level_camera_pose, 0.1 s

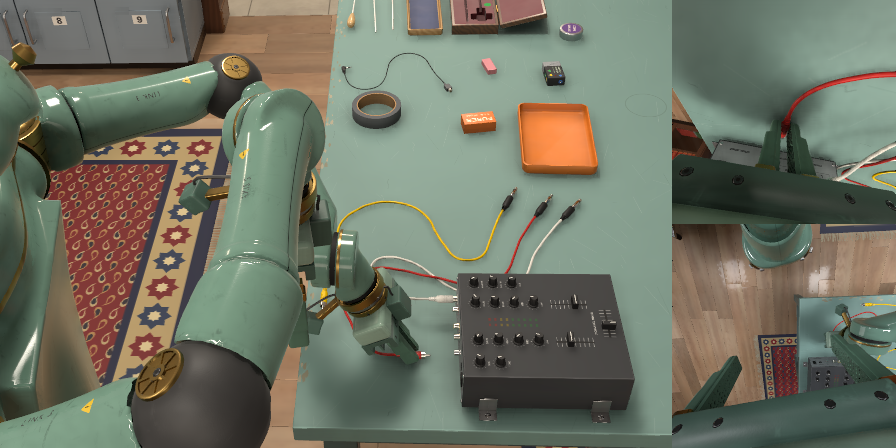R -79 688 640, 0 100 0, -13 0 99, 110. L 57 1000 811, 47 88 -3, 6 1 100, 9. Base. Camera 1016, -3 68 73, 100 5 0
R480672410500600500487500599110 L514750453547588497506501600009 B500500500

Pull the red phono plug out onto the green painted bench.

L514750453547588497506501600000
